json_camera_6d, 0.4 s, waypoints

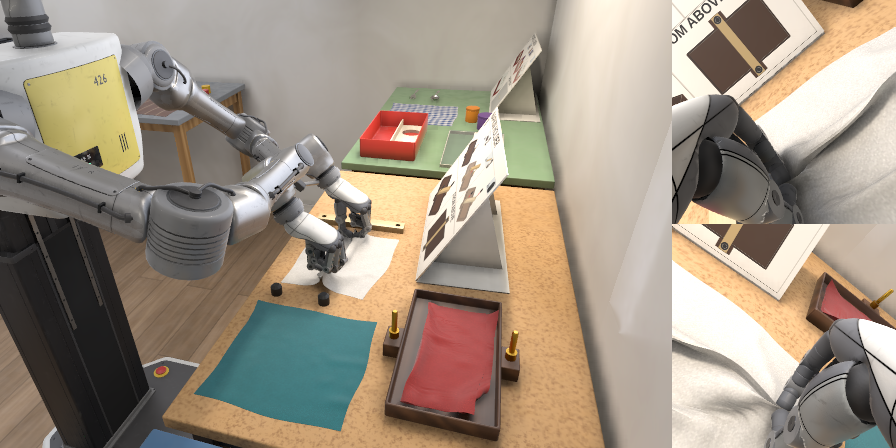R -22 103 1022, 4 87 50, 94 14 -31, 0, tips 18 43 122, 20 58 122, 7 49 67, -12 47 60. L 43 32 1190, 4 87 49, -94 -13 31, 0, tips 19 -44 122, 19 -59 122, 7 -47 75, -11 -44 66. Base. Camera 627, -3 -87 -50
{"right": {"position": [-0.022, 0.103, 1.022], "rotation": [0.335, -0.478, 0.812, 0.941, 0.135, -0.309], "gripper": 0.000, "thumb": [0.018, 0.043, 0.122], "index": [0.020, 0.058, 0.122], "middle": [0.007, 0.049, 0.067], "ring": [-0.012, 0.047, 0.060]}, "left": {"position": [0.043, 0.032, 1.190], "rotation": [-0.336, 0.477, -0.812, -0.941, -0.132, 0.312], "gripper": 0.000, "thumb": [0.019, -0.044, 0.122], "index": [0.019, -0.059, 0.122], "middle": [0.007, -0.047, 0.075], "ring": [-0.011, -0.044, 0.066]}, "base": [0.000, 0.000, 0.000]}

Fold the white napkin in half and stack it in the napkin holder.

{"right": {"position": [-0.022, 0.101, 1.021], "rotation": [0.335, -0.478, 0.812, 0.941, 0.135, -0.309], "gripper": 0.000, "thumb": [0.019, 0.055, 0.117], "index": [0.022, 0.048, 0.117], "middle": [0.007, 0.048, 0.068], "ring": [-0.012, 0.046, 0.060]}, "left": {"position": [0.043, 0.030, 1.190], "rotation": [-0.336, 0.478, -0.812, -0.941, -0.134, 0.310], "gripper": 0.000, "thumb": [0.020, -0.057, 0.116], "index": [0.021, -0.048, 0.117], "middle": [0.007, -0.047, 0.070], "ring": [-0.011, -0.045, 0.061]}, "base": [0.000, 0.000, 0.000]}
